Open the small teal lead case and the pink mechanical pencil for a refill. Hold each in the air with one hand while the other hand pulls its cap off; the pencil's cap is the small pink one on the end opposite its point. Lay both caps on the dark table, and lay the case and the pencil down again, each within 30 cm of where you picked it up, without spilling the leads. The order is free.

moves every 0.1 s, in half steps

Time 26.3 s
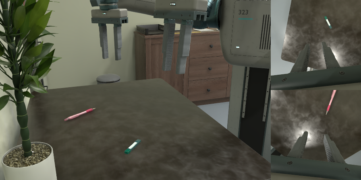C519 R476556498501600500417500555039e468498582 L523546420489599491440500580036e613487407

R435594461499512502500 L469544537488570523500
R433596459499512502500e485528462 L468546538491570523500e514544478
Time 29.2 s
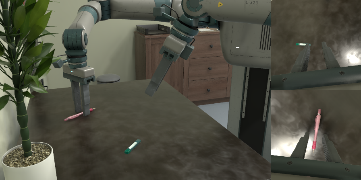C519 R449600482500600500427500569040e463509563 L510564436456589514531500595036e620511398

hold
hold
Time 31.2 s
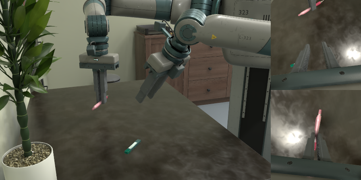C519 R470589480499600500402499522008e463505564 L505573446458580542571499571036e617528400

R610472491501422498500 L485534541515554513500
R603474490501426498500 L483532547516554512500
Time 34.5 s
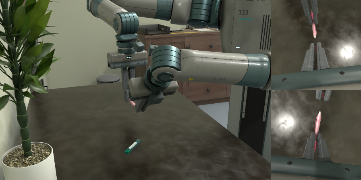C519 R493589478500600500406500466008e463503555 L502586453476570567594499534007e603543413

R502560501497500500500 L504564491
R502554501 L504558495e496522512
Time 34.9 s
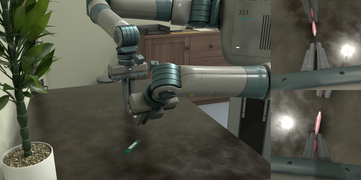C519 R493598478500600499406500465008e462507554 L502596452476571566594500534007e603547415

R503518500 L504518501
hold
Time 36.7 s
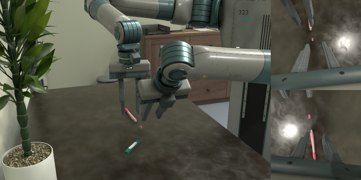C519 R495593460500600500400500493040e463502539 L511584437481578560596500529036e608539408

R516496378500558500500e524488374 L570448395480512493500e527434465
R514498377500558500500e530492376 L572450397479512495500
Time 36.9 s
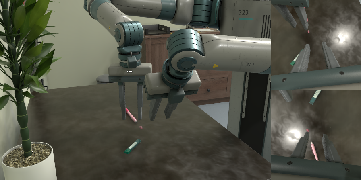C519 R496593450500600500401500510040e465501528 L517580428485581556597500526036e611533405

R516498378500558500500e535498380 L569450397479512495500
R516498386499552502500e535502392 L566454402481512496500
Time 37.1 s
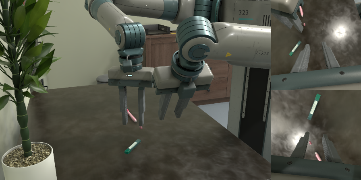C519 R497593439500600501404500528040e468500518 L523576420488585551597500522036e614528402

R514500399499546502500e535504407 L556458415484510496500
R510500424497536500500 L545468434488508496500
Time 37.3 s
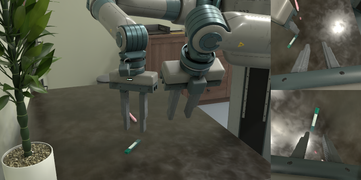C519 R498593431500600501408500540040e472500509 L528573412490587548598500520036e617523400

R507498446497526500500 L532476456490506497500
R505498472 L520486475
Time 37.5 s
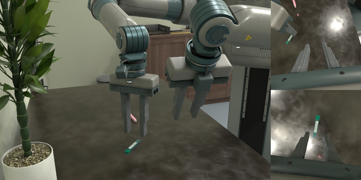C519 R499593426500600500412500547040e474501505 L530571408492589546598500518036e618521399

hold
hold
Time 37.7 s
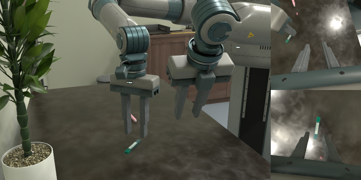C519 R499593425500600500412500548040e474501503 L531570407492589545598500518036e618520399

R503496500500500500500
hold
hold
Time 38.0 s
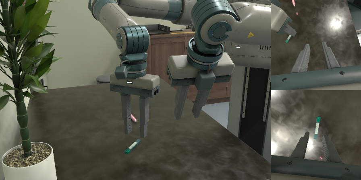C519 R499593425500600500412500548040e474501503 L531570407492589545598500518036e618520399

R502508501
R500520500
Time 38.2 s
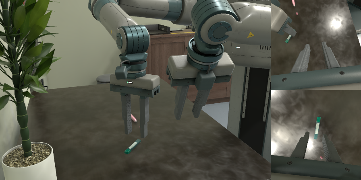C519 R499593425500600500412500548040e474501503 L531570407492589545598500518036e618520399

R500534500
R498540499
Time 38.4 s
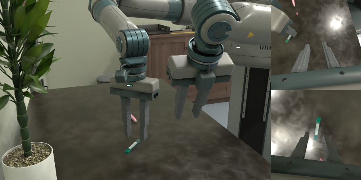C519 R499596425500600500412500548040e474503503 L531570407492589545598500518036e618520399

R500534500
R502522501
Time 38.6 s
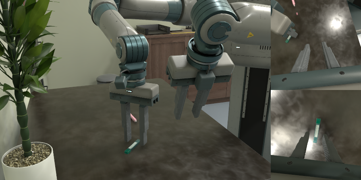C519 R498599425500600500412500548040e474505502 L531571407492589545598500518036e618520399

R502508501
hold
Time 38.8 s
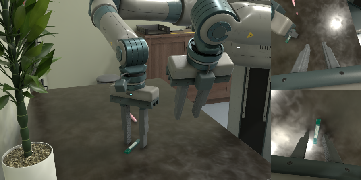C519 R498601425500600500412500548040e474505502 L531570407492589545598500518036e618520399

hold
hold
R503498500500500500461
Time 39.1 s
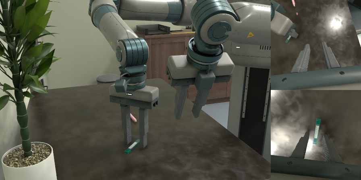C519 R498601425500600500412500548040e474506502 L531570407492589545598500518036e618520399

hold
hold
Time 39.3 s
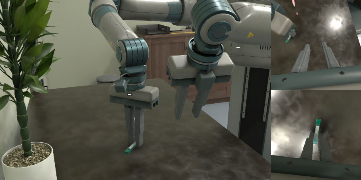C519 R498601425500600500412500548011e474506502 L531570407492589545598500518036e618520399

R502498501
R502490501 L502500504
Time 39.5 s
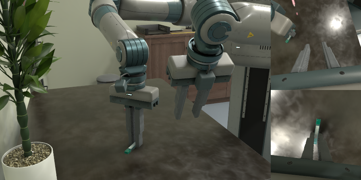C519 R498601425500600500412500548011e474506502 L531570407492589545598500518036e618520399

R502478501 L500504510
R514460505496492502500e501476506 L499508519
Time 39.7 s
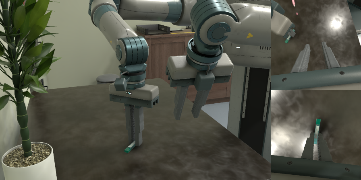C519 R498599425500600500412500548011e474505502 L531571408492589545598500518036e618520399

R532448511491478506500 L499512526
R553444519484462508500 L498516533
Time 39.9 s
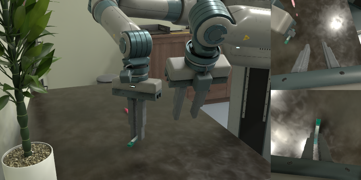C519 R501595426499600497409500541011e474502504 L530572410492589545598500517036e618521399

R571448524479450509500 L496518536
R585456526474442506500 L496518539
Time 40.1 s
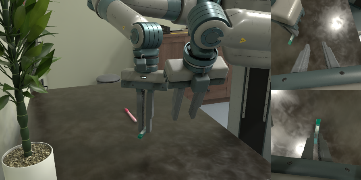C519 R507590428496599490404499527011e473499507 L530574414492589545598500518036e618523399

R589462527472440505500 L494516540
R587468526474442501500e486494537 L495516541
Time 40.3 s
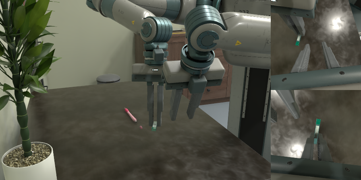C519 R515587430498598481400500509011e471498511 L529576417492589545598500518036e618524399

R579470524477448501500e488492533 L495514541
R565476520481458499500 L498512538
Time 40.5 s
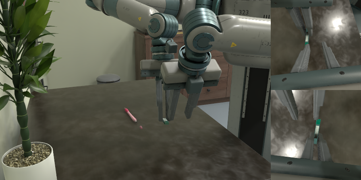C519 R521585432501597474400499494011e470497514 L528577420492589545598500517036e618525399

R547482514487470498500 L498510533
R530490509492482497500 L497506525
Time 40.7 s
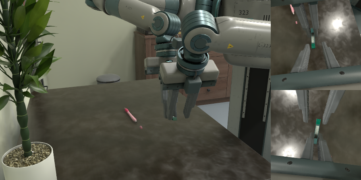C519 R525584433504595471401500485011e470497516 L528578423492589545598500518036e618526399

L500504517
R506498502498496499500
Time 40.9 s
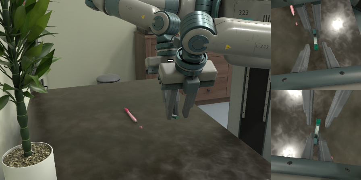C519 R526583434506595470401500483011e469497517 L527579425492589545598500518036e617527400

L502500504
hold
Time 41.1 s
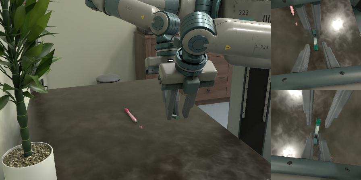C519 R526583434506595470402500482011e469497517 L527579425492589545598500518036e617527400

hold
L503498502500500500464
hold
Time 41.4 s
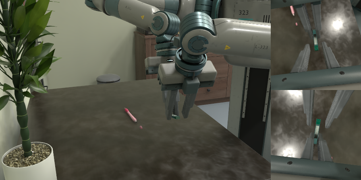C519 R526584434506595470402500482011e469497517 L527579425492589545598500518025e617527400

hold
hold
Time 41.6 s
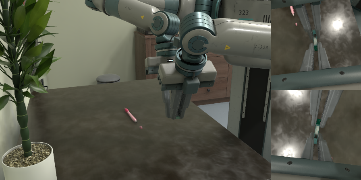C519 R526584434506595470402500482011e469497517 L527579425492589545598500518011e617527400

L504496498
L505494494
L506492485
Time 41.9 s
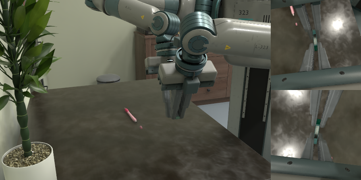C519 R526583434506595469402500482011e469497517 L527579425492589545598500518011e617527400

R503498502 L508490479
L508488471
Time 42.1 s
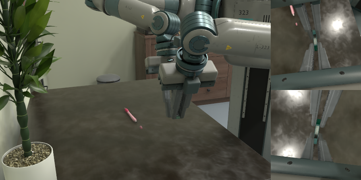C519 R526583433506595469402500482011e469497517 L528578424492588546599500517011e618527400

L509488467
L506488475
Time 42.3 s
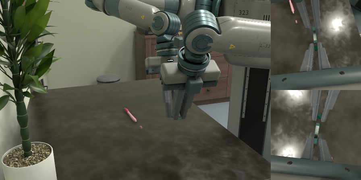C519 R526583434506595470402500482011e469497517 L528577421492589545598500518011e618526399

L506492482
L505494486
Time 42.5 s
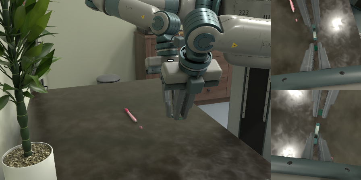C519 R526583434506595470402500482011e469497517 L529577419492589545598500518011e618526399

hold
hold
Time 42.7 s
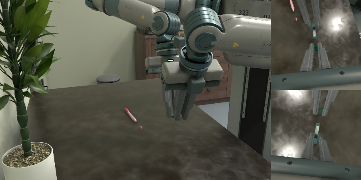C519 R526583434506595470402500482011e469497517 L529576418492589545598500518011e618525399

hold
R502506501506500502500 L505508494504500501500
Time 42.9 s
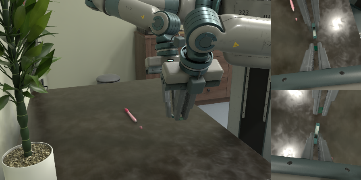C519 R526583434506595470402500482011e469497517 L529576418492589545598500518011e618525399

R502518501515500503500 L505520486510500503500
R503532500524500505500 L506542485522500504500e500540507
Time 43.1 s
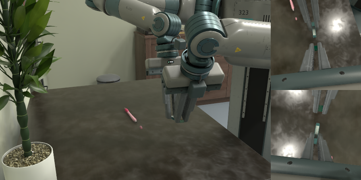C519 R526585434505597474402500482011e470497515 L529578416492587548598500517011e618527399

R503542500533500506500 L505560486530500507500e492556511
R503552500537500507500 L505576489537500507500e485568521
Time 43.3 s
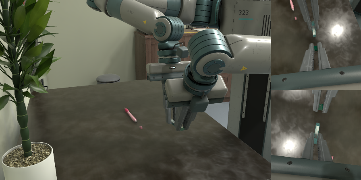C519 R526589434503599484402500482011e472497510 L529584415490582556598500517011e618531400

R502558501537500507500 L501580491537500507500
R502556501528500505500 L502574494530498507500
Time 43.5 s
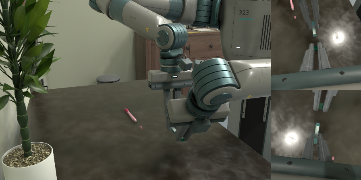C519 R526595434501600495402500482011e475498502 L529591414489575566599500517011e617537402

R502548501516500504500 L503562500519500504500
R502532501 L504542501
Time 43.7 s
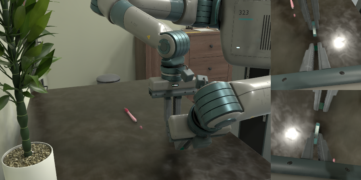C519 R526599433500600500402500482011e477501498 L529597414488571570598500518011e615542404

R503520502 L503526502
hold
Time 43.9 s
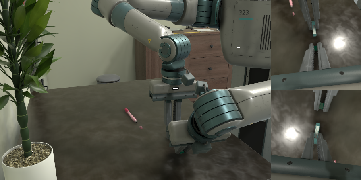C519 R526601434500600500402500482011e478502497 L529599414488570570599500517011e613543406

R502502501500500500500
hold
